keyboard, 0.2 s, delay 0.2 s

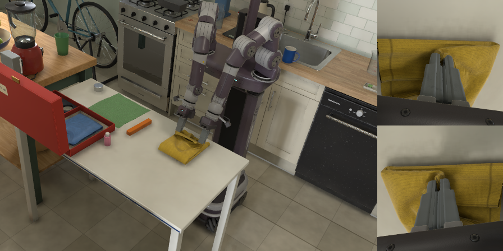R 97 1186 1631, -24 92 -32, 54 40 74, 4. L 212 1186 1550, -25 91 -33, -54 -41 -74, 4. Base. Camera 2048, 7 58 81, 99 -12 0

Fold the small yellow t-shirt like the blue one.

R> d2 f3 w2 i2 l1 x4 L> d2 f3 w3 i2 l1 x4
